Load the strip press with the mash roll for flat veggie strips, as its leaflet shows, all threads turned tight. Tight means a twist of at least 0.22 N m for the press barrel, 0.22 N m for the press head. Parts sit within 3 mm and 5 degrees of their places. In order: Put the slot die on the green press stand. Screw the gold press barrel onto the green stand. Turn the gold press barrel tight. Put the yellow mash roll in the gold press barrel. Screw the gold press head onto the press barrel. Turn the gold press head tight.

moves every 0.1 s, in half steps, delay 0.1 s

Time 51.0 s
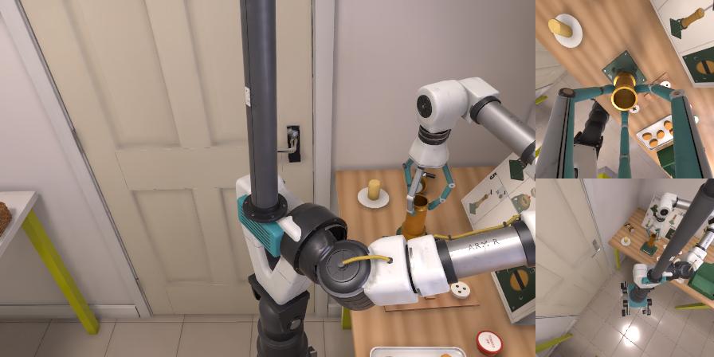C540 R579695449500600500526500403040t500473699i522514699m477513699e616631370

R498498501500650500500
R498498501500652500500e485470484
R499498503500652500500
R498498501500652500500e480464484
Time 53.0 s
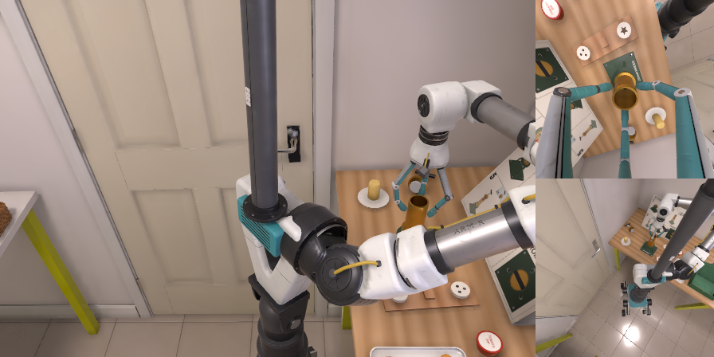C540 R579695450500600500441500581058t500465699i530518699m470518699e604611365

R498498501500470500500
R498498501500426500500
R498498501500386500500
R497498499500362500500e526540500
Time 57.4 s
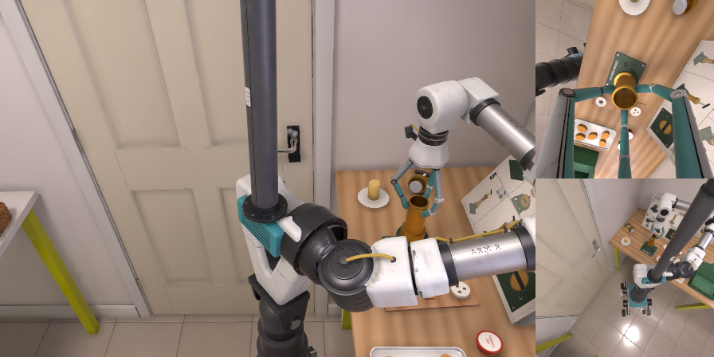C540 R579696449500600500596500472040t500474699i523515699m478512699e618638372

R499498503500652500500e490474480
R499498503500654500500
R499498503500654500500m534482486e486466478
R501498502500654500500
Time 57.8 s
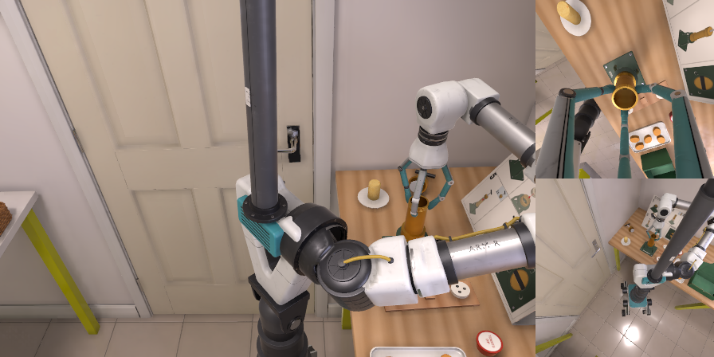C540 R579696449499600500554500416040t500474699i523515699m478512699e617633370

R501498502500652500500
R501498502500652500500
R500498500500652500500e485470484
R500498500500654500500
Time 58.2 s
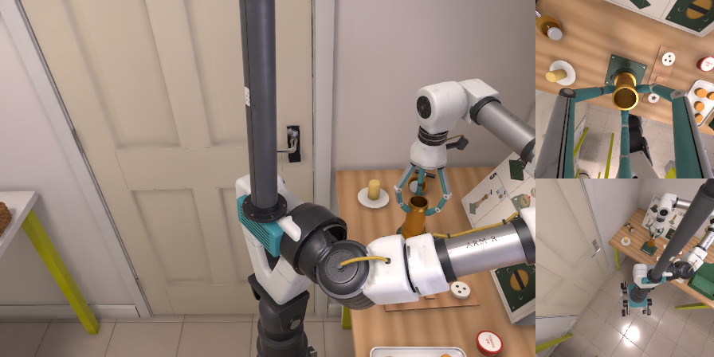C540 R579696450499600500464500407040t500474698i523515699m478513699e614628369

R500498500500654500500
R500498500500648500500e481468486
R500498500500638500500
R499498498500622500500
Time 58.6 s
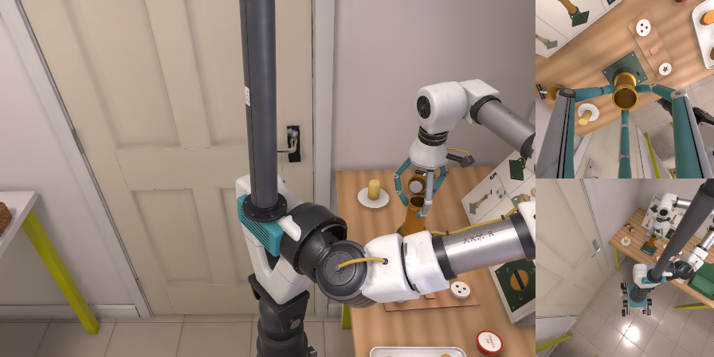C540 R579696450500600500407500463040t500474698i523515699m478513699e612623367

R499498498500606500500e484474489
R499498498498588501500i465480486m531478486
R498498497498572501500i463483486m529477486
R498498497500552500500i461485486m527475486
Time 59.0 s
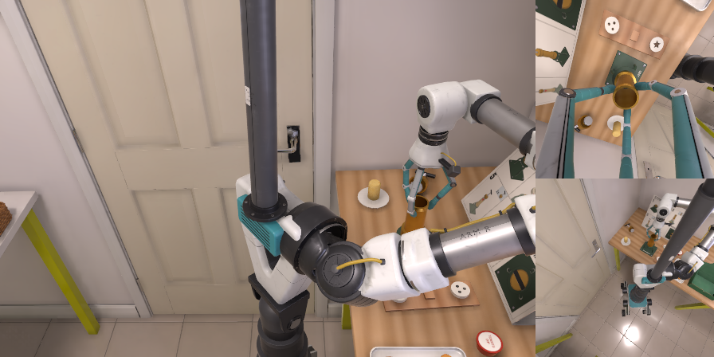C540 R579696450499600500402499519040t500474698i527511699m482517698e609618366

Ri461487486m526473486
hold
Ri460488486m525472487
hold
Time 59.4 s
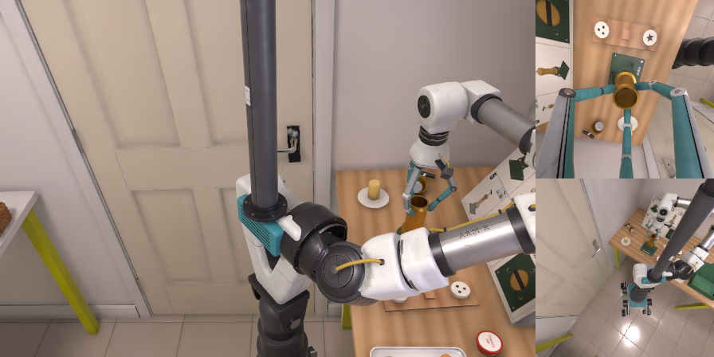C540 R579696450500600501406499534040t500474698i526512699m482517698e608616366

Ri459489485m525470486
hold
Ri460490486m526469486
Rt500519494i473490491m520478491
R497498502499496498500t500505499i492498498m506493498
R497498502499490498500t500499500i501500500m500501500
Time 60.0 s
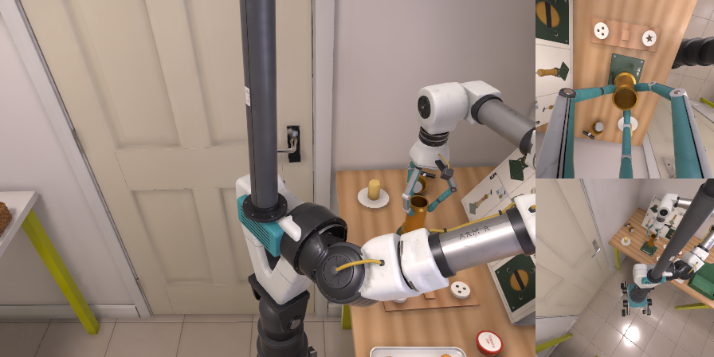C540 R579696450499600501406499535040t500474698i525512699m480517699e608616366

R497498502500486500500t500499500i501501500m499500500
R497492499500484500500
R497472499500488500500t500499500m499500500
R496448505500490500500t500496500i503502500m496502500
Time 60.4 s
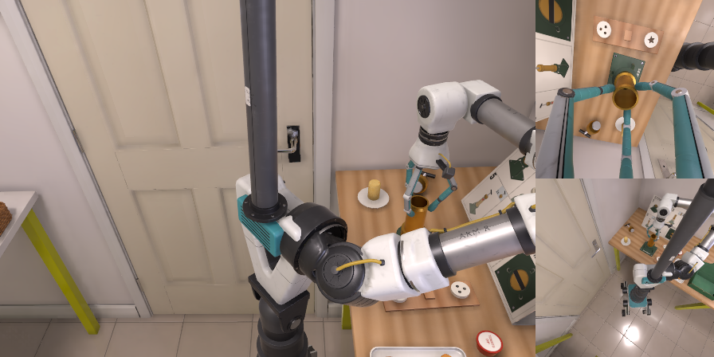C540 R579696450500600500404500530045t500472698i527513699m478519699e609617366

R491422523500492500500t500494500i504504500m493501500
R484416549500490500500t500495501i504504500m493499500e479462537
R477436582499486498500i501502500m496498500
R468462613499482498500
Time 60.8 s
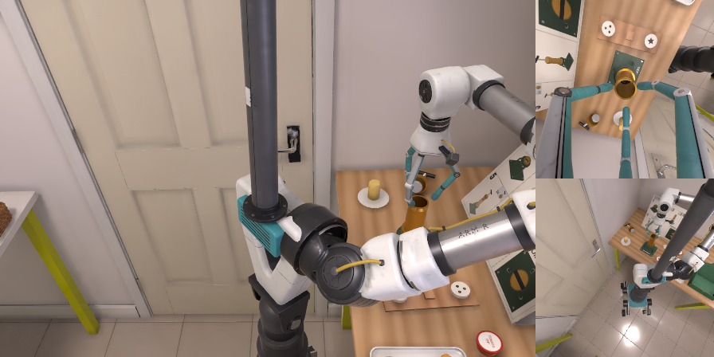C540 R579686452499600500403499523056t500466699i530517699m471519699e607613368

R463484631500480500500m500499500
R463496638500480500500i499500500
R463508638502480499500
R462520634502480499500
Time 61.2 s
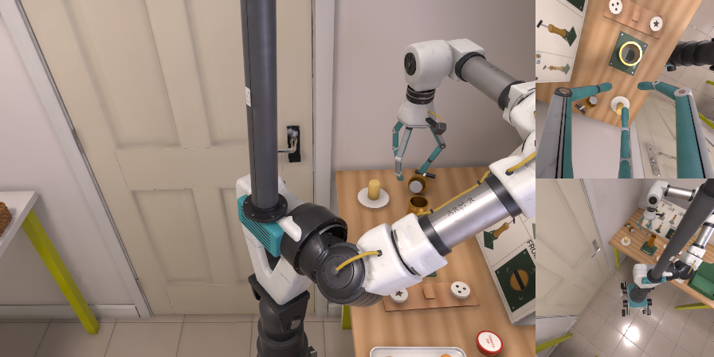C540 R574682471499600499401500513057t500466699i530517699m470518699e603609388

R464542628502478499500
R467564619503476501500
R471588602503476501500e487544599
R476606585503478501500
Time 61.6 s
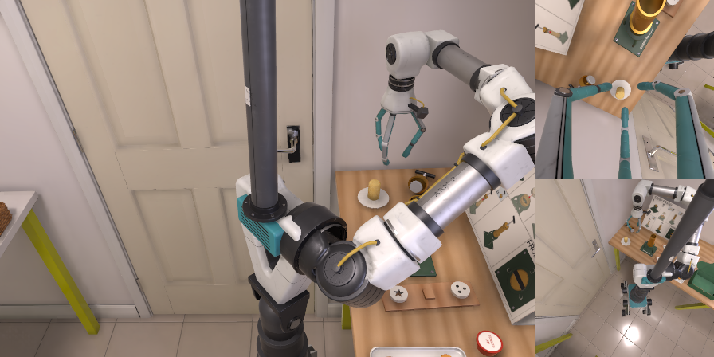C540 R569687492500600499400500502056t500466699i530517699m470517699e600612409

R478616566502480499500
R483618554502482499500
R486602540502484499500
R490578528502488499500
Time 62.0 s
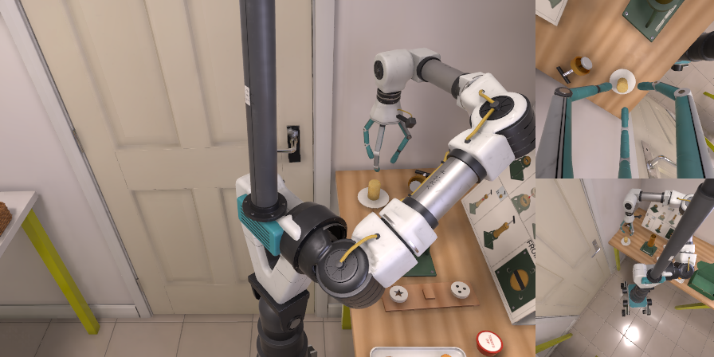C540 R566705504499600499401499490056t500466699i530517699m470517699e599620422

R492546517
hold
hold
hold
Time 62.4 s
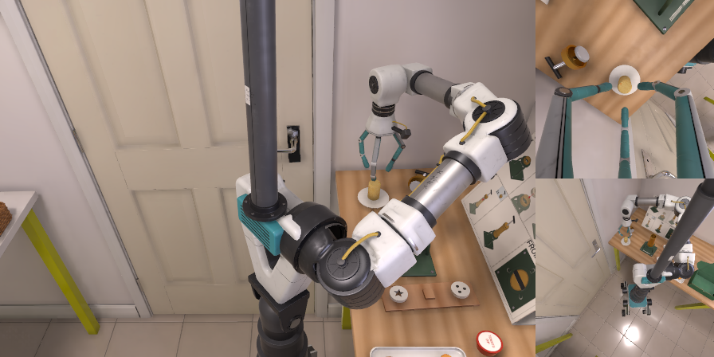C540 R565715508500600500401500485056t500466699i530517699m470517699e599625427

hold
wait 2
R497502499
R497514499t500501500m501499500
R497530499t500505499i494496499m506496499
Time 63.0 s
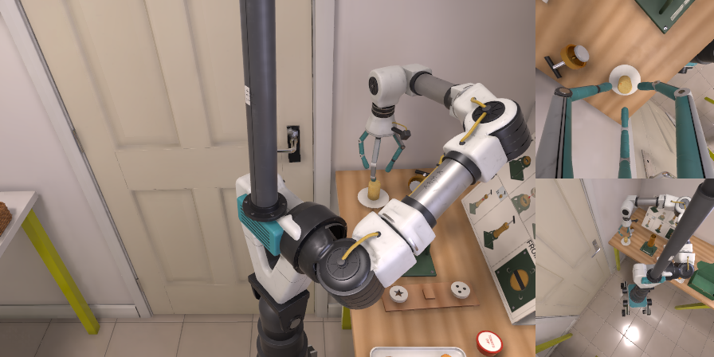C540 R565715508500600500401500485056t500466699i530517699m470517699e599626427

R498546501t500502500i499499500m502499500
R497556502t500502500i498499500m502499500
R496554500t500505499i494497499m506497499
R496546500t500501500i498499500m502499500
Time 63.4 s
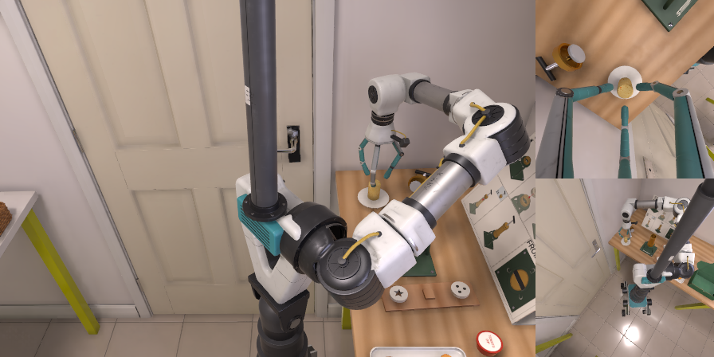C540 R565721508500600500401500485050t500469699i527515699m473515699e599629428

R497530499t500505499i494496499m506496499
Rt500498501i503502501m496502501
Rt500498501
Rt500500501i500500501m501500501
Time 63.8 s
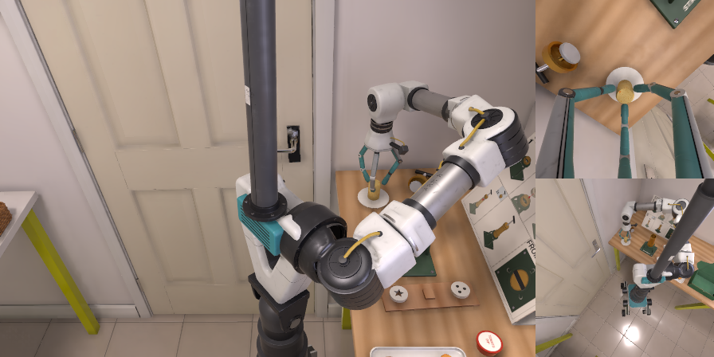C540 R565727508500600500401500485039t500473699i522513698m478513699e600631429

Rt500505500i496498500
Ri496498500
Rt500505500i496498500m504497500
Rt500505500i496498500m504497500
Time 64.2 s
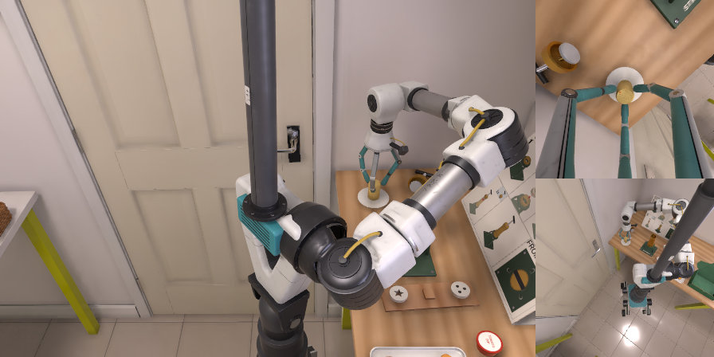C540 R565728508500600500401500485037t500475699i522513699m479513700e600632429

Rt500505500i496498500m504497500
Rt500502499i498499499m503498499
Rt500505498i493496498m508495497
hold
Rm507496498
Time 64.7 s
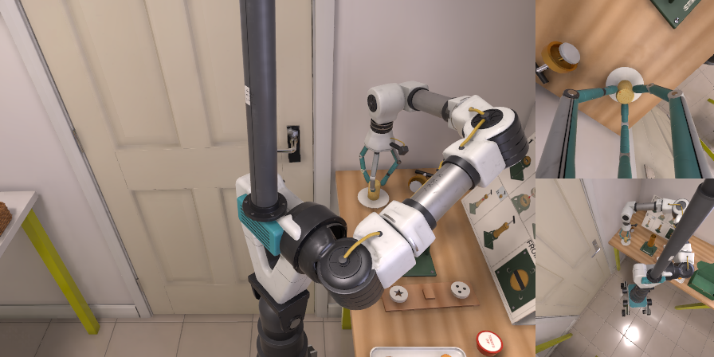C540 R565728508500600500401500485032t500478699i520512699m481511700e600632429

hold
hold
R497474499500498500500t500503500i496498499m505497499
R498448494
R501414480502492499500
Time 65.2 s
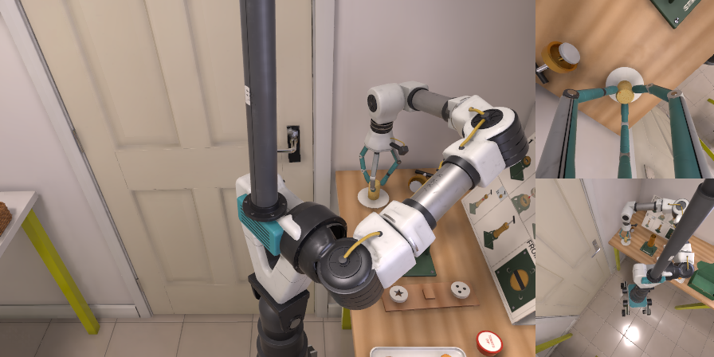C540 R565727508500600500401500484031t500478699i519511699m481511699e600631429

R507392462500486500500t500503499
R510378446500482500500
R514374436500478500500e511442424
R513372432500476500500t500504499i495497498m506497498
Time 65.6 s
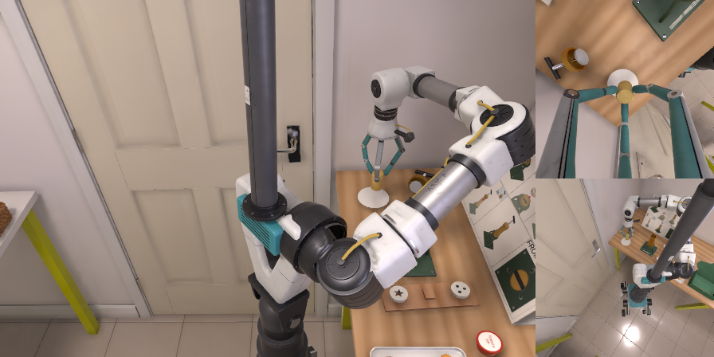C540 R566715504500600500402500480031t500478699i519511699m481511700e601624422

R514372429500476500500i494496498
R513372428498476501500
R516376425497476499500
R519388414497474499500i494497498
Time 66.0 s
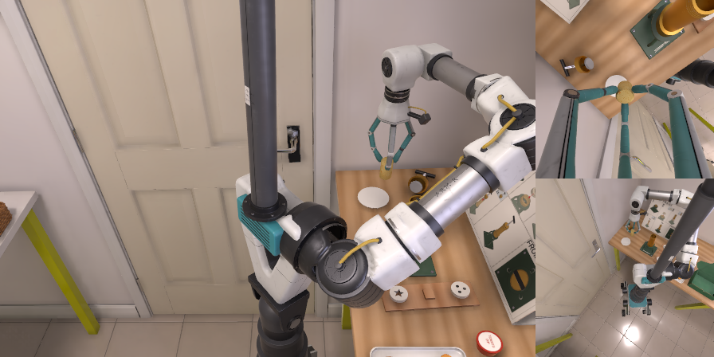C540 R569692492500600501406500466030t500478699i519511699m482511699e603616409

R522404400499472498500
R525436384499472498500
R529464372499472498500e529510375
R530486366497472499500e528522370
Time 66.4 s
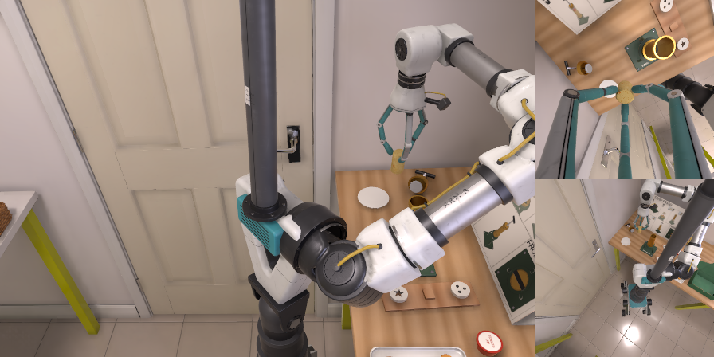C540 R573677477500600501412500453030t500478699i519511699m482511699e605612394

R530498369498474501500e525530372
R523502388498478501500
R516504414498484501500
R509502447497490499500
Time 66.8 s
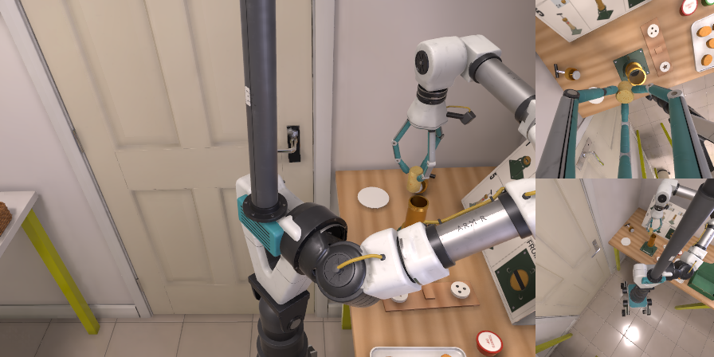C540 R578675456500600501420500441030t500478699i519511699m482511699e609616373

Rt500505499i495498499m505496498
hold
hold
hold
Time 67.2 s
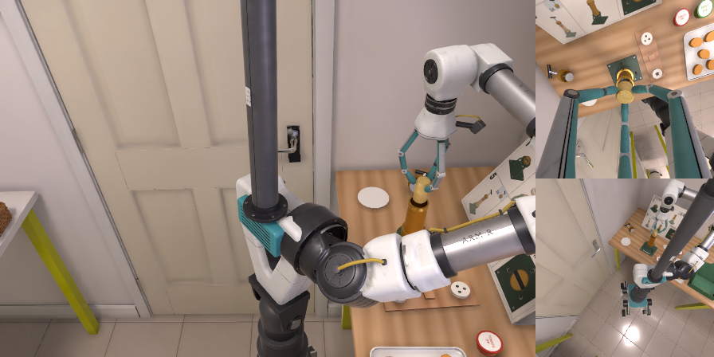C540 R579676450500600501422500437030t500479699i519511699m482511699e609618367

R497508499
R497520499
R497534499
R496542500
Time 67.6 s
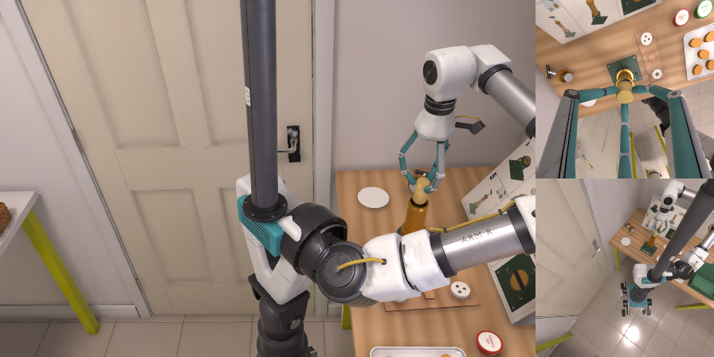C540 R579677449500600500422500437030t500479699i519511699m482510699e610618368

R497546502
R496550500
R496546500
R496536500t500503499i496497499m504497499
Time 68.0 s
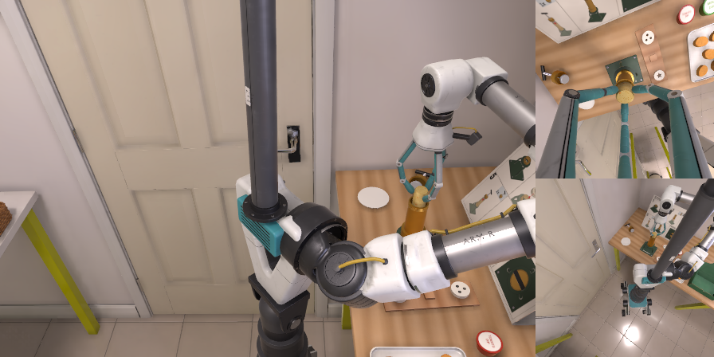C540 R579685449500600500422500437030t500479699i519511699m482510699e611621368

R496522500t500501500i499499500m501499500
Rt500499500i501500500m499500500
Rt500499500i501501500m499501500
Rt500498500i502501500m498501500
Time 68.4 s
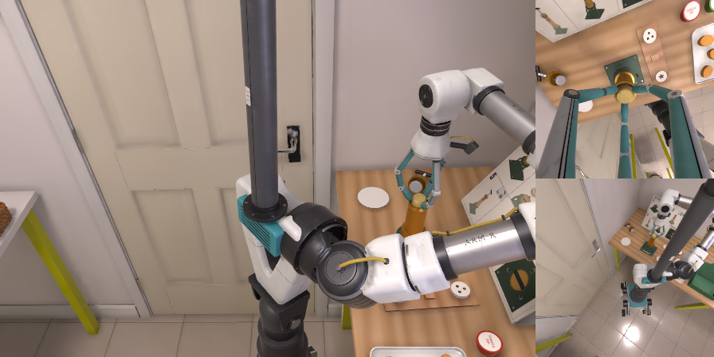C540 R579689449500600500422500437031t500478699i520511699m481511699e612623368

Rt500498500i502502500m497502500
Rt500494500i506504500m494504500
Rt500492500i506504500m491506500
Rt500494500i505502500m490506501
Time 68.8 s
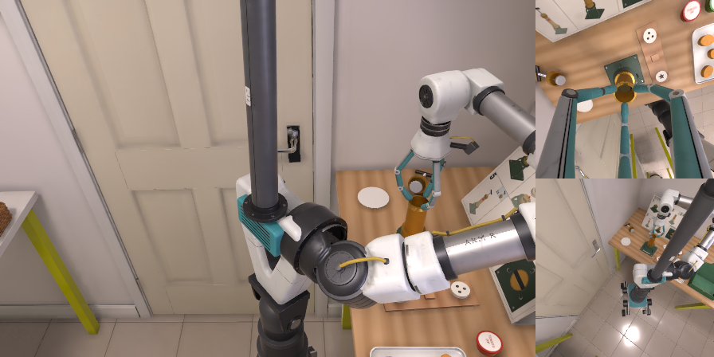C540 R579690449500600500422500437038t500475700i522513699m479512699e612623368

Rm496502500
Rm500499500
hold
hold
R501480513500498500500t500494500i505503500m496503500
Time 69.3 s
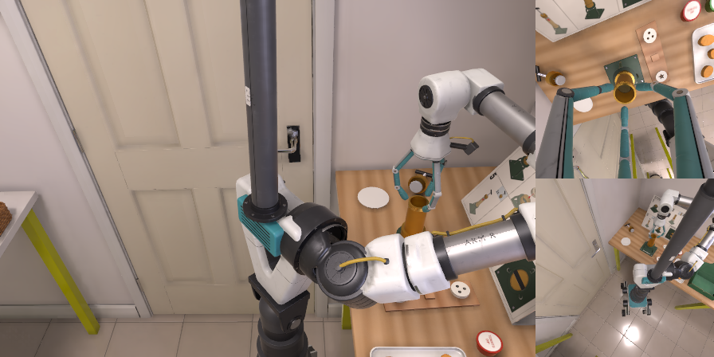C540 R579690449500600500422500437050t500469700i527515699m472516699e612623368

R507466529t500488500i510506500m491506500
R519466566502494499500t500484500i514508500m487508500e494484547
R528478599502490499500e496486574
R538490625502486499500e495492599
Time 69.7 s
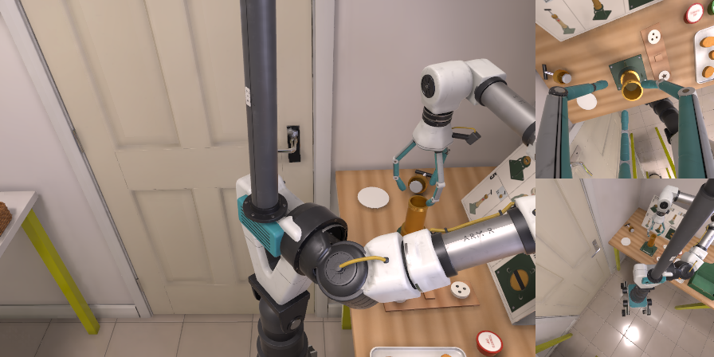C540 R581686455500600500423500436077t500454700i539522699m461522699e612622371

R543496637502484499500
R543498641502484496500
R543500641502484496500
R543508641502484496500
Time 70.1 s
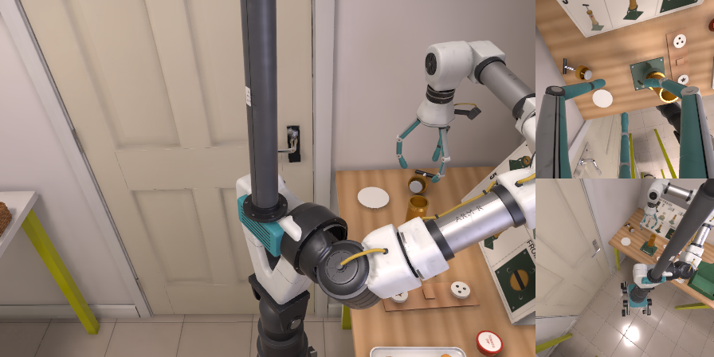C540 R588685476500600500429500429084t500451700i542524699m459524699e611621388

R544520638503484498500
R542540632503482498500
R540560624505482497500
R534584609505482497500
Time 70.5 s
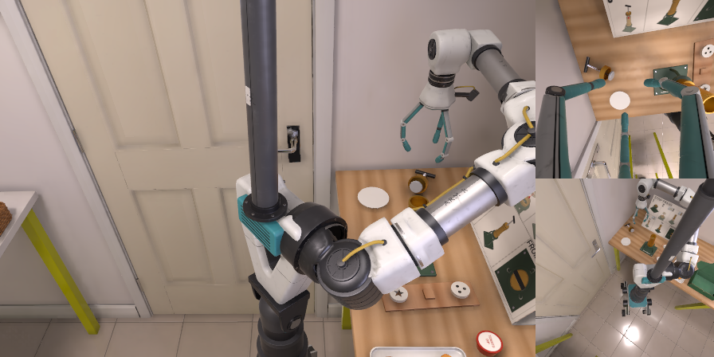C540 R596689498500600501436501423084t500451700i542524699m459524699e608624408

R529602593505482497500
R523618576503484498500e494564561
R517622560502484496500
R512608545502488496500
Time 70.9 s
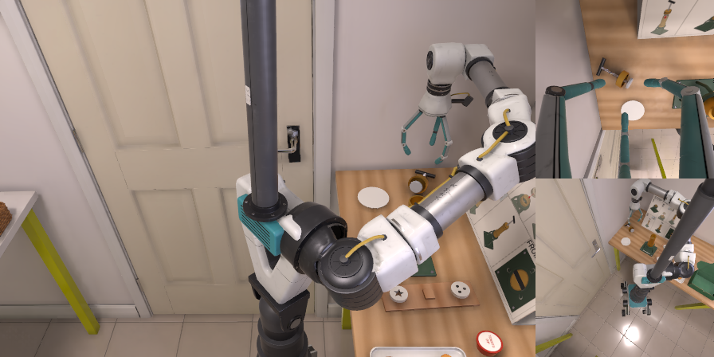C540 R601703512501600502443502418084t500451700i542524699m459524699e606633421

R506586532503490498500
R505552518
R499526510502496499500
hold
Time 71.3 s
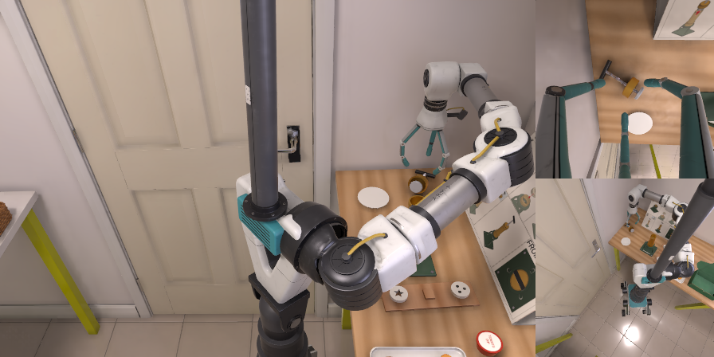C540 R603719518501600503448503415084t500451700i542524699m459524699e606641426

hold
R497500499
hold
R497502499
R497520499
